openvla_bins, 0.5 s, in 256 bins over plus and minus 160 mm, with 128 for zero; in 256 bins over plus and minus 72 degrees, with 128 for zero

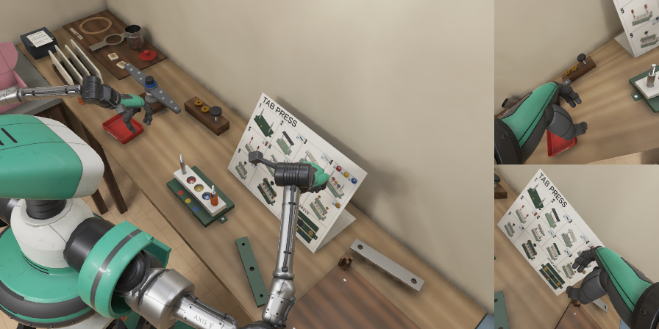R 136 72 994, 0 64 77, 53 -65 54, 38, tips 15 20 124, 23 73 125, 6 73 125, -10 40 66, -21 39 59. L -351 -131 1287, 1 66 75, -66 57 -49, 39, tips 15 -20 124, 24 -74 126, 6 -74 125, -10 -40 66, -21 -39 59. Base. Camera 1064, 0 -64 -77

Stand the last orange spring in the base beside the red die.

128 128 128 128 128 128 99 128 128 128 128 128 128 128 128 128 128 128 128 128 128 128 59 88 181 129 125 126 104 128 128 128 128 128 128 128 128 128 128 128 128 128 128 128 128 128 128
